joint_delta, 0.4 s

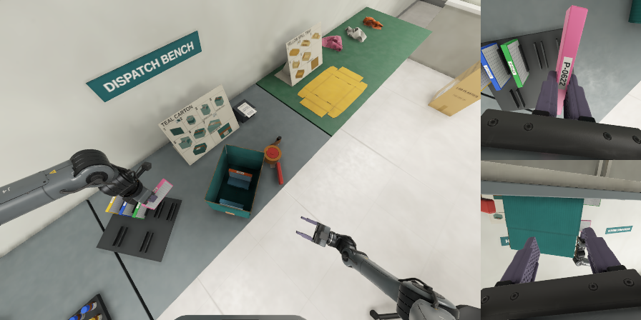R joints 1 45 -66 49 24 76 27, 279 -305 40, 41 91 -7, -89 38 -25, 64. L joints 92 69 -113 117 -70 -9 -74, 374 364 252, 0 0 -100, -51 -86 0, 15. Torso joints 673. Base. Head 0 64. Camera 222 0 915, 44 0 -90, 0 -100 0

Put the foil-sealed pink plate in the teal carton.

R500501500501500499500500 L566327507492466569383498 B500500500
